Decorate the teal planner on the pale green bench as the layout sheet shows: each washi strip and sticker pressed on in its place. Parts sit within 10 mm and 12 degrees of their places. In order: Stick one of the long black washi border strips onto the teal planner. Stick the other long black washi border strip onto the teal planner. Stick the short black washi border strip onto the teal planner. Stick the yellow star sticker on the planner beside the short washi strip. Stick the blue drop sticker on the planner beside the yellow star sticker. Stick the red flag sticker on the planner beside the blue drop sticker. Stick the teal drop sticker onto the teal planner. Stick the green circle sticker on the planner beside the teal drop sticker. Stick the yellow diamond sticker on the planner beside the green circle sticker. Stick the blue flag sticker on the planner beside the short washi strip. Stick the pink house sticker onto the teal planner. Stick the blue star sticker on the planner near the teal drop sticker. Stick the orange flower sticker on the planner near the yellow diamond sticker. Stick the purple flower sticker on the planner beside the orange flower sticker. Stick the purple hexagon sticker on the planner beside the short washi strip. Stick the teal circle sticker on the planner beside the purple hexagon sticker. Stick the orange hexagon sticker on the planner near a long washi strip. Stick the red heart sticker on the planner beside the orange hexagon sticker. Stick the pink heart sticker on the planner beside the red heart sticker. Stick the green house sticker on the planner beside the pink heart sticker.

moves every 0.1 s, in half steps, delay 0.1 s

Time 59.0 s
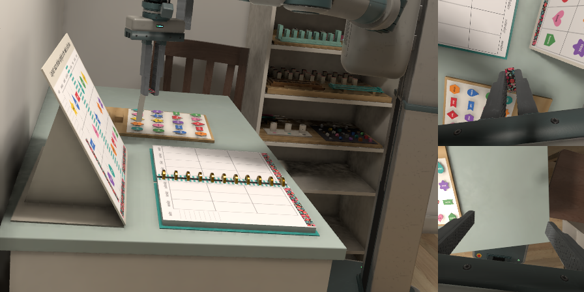C516 R478564771500600500512500599128e522505843 L469585631500600500413500450014e550513602

L569496379500458500500
L569498379500460500500
L567498377500460500500
L567496379498458500500
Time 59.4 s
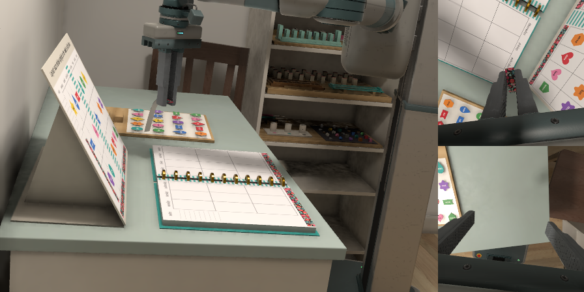C516 R478564771500600500512500599128e522506843 L480585610500600500429500430014e565516593

L567496379498458500500
L567496379498458500500
L567498379500460498500
L567498377500458500500
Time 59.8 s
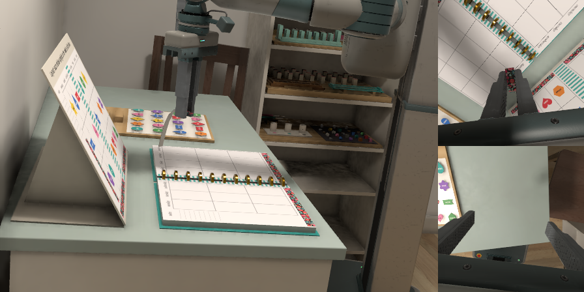C516 R478564771500600500512500599128e522506843 L492585588499600500448500415014e578520588

L567498377498458500500
L567496379498458500500
L569496379498460500500
L569498379498460500500
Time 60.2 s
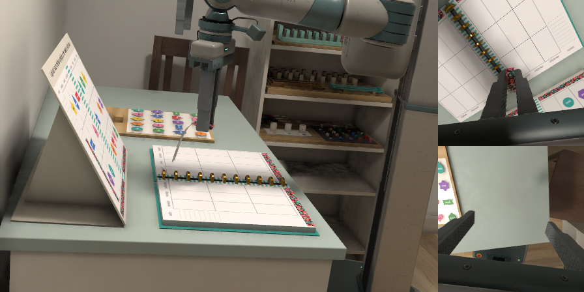C516 R478564771500600500512500599128e522506844 L503585567500600501471501404014e586523586

L569502379498458500500
L568506387498458500500
L563516413498458500500
L553524444498462500500
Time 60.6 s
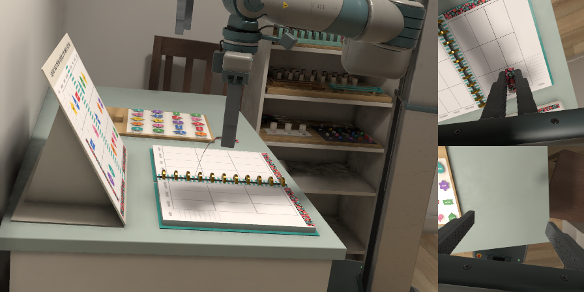C516 R478564771500600500512500599128e522506844 L514585546500600501495501400014e590524585

L535522474498474500500
L517510492498486500500
hold
hold
